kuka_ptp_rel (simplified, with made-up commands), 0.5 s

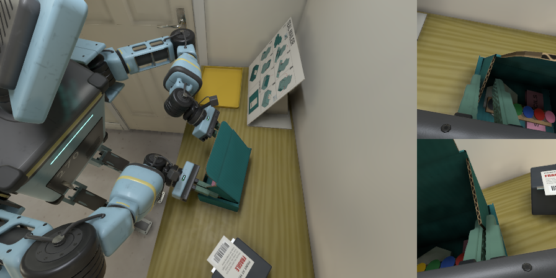R joints 131 0 -124 108 20 -95 129, 575 17 92, 97 -3 -23, -3 -100 -3, 2. L joints 118 52 -90 129 35 -79 85, 567 203 127, 79 0 -62, 3 -100 4, 18. Torso joints 345. Base. Camera 641 -152 668, -21 51 -83, 95 31 -5

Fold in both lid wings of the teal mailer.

R: PTP_REL {A1 -0.03, A2 -0.09, A3 0.02, A4 -0.12, A5 0.04, A6 0.02, A7 -0.06}
R: GRIP(0.0)
L: PTP_REL {A1 3.24, A2 7.31, A3 3.45, A4 7.18, A5 6.87, A6 -1.33, A7 -5.10}
L: GRIP(17.9)
